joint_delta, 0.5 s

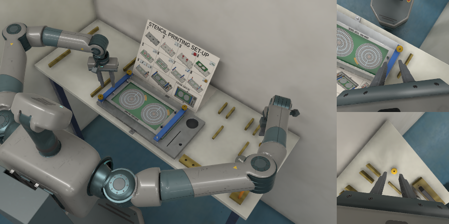R joints 101 61 -113 71 -80 79 -109, 637 -585 60, 0 1 -100, -89 -45 0, 44. L joints 96 40 -94 113 -87 87 98, 554 175 105, 0 0 -100, -42 91 0, 41. Torso joints 681. Base. Camera -203 -545 1339, 50 26 -83, 46 -89 0

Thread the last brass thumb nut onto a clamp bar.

R494499493485501489448500 L515533483587502487997500 T502 B500500500
